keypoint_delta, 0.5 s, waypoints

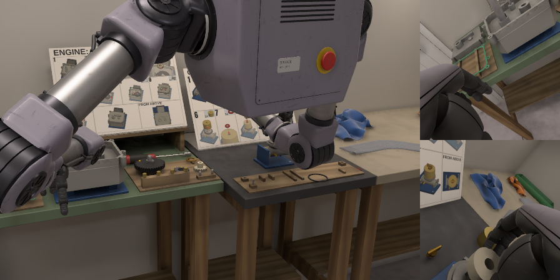R 227 475 1539, 11 99 11, 73 -16 67, 42, tips 15 17 124, 23 74 125, 5 74 125, -12 43 56, -28 40 51. L -328 479 982, 0 100 0, 55 0 -83, 96, tips 15 12 123, 26 -105 124, 5 -106 125, -16 -106 122, -40 -102 103. Base. Camera 597, 1 32 95, 100 -2 0

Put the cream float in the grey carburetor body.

R499511500513498510491503490t501509499i500496499m500496499r500500500l500500500 L500500500 B500500500
